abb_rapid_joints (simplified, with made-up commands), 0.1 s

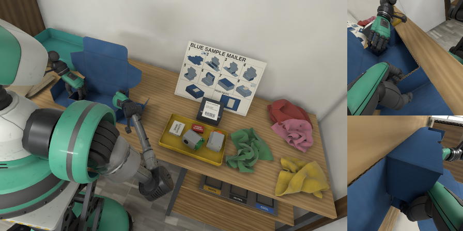R joints 10 36 -26 111 40 -31 -80, 534 -128 40, 86 -8 -50, 6 100 -5, 0, tips 16 42 123, 21 55 125, 4 55 125, -12 55 121, -27 54 109. L joints 46 28 -40 77 81 -87 -65, 485 112 24, -13 0 -99, 8 100 -1, 15, tips 15 -32 124, 22 -63 125, 4 -61 125, -13 -61 121, -27 -64 109. Torso joints 254. Base. Camera -229 -397 854, 67 1 -75, 17 -98 14
T_ROB_R: MoveAbsJ [9.8,36.1,-26.3,110.5,40.0,-30.6,-80.3], v10, fine, tool0;
T_ROB_R: g_MoveTo 0.0;
T_ROB_R: Set_thumb [15.9,42.4,123.0];
T_ROB_R: Set_index [21.3,55.5,124.6];
T_ROB_R: Set_middle [3.9,55.0,124.6];
T_ROB_R: Set_ring [-12.1,54.6,120.6];
T_ROB_R: Set_little [-27.1,53.8,108.9];
T_ROB_L: MoveAbsJ [46.5,28.1,-40.0,76.7,81.1,-86.9,-64.7], v10, fine, tool0;
T_ROB_L: g_MoveTo 15.0;
T_ROB_L: Set_thumb [15.2,-32.0,124.0];
T_ROB_L: Set_index [21.5,-62.5,125.1];
T_ROB_L: Set_middle [4.3,-61.4,125.2];
T_ROB_L: Set_ring [-12.7,-61.2,121.4];
T_ROB_L: Set_little [-27.5,-63.6,109.4];
Set_torso [254.3];
Set_base [0.0,0.0,0.0];

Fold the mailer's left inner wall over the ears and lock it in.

T_ROB_R: MoveAbsJ [9.0,36.1,-27.1,109.0,39.6,-27.2,-82.0], v80, fine, tool0;
T_ROB_R: Set_thumb [17.3,60.1,115.1];
T_ROB_R: Set_index [20.6,46.0,121.1];
T_ROB_R: Set_middle [4.2,50.6,122.6];
T_ROB_R: Set_ring [-12.1,53.8,120.3];
T_ROB_R: Set_little [-27.2,54.6,108.9];
T_ROB_L: MoveAbsJ [47.9,28.7,-39.3,78.7,81.8,-88.9,-62.3], v100, fine, tool0;
T_ROB_L: g_MoveTo 24.5;
T_ROB_L: Set_thumb [15.2,-28.0,124.0];
T_ROB_L: Set_index [20.5,-65.5,125.1];
T_ROB_L: Set_middle [4.4,-66.4,125.2];
T_ROB_L: Set_ring [-12.7,-66.2,121.4];
T_ROB_L: Set_little [-27.5,-68.6,109.4];
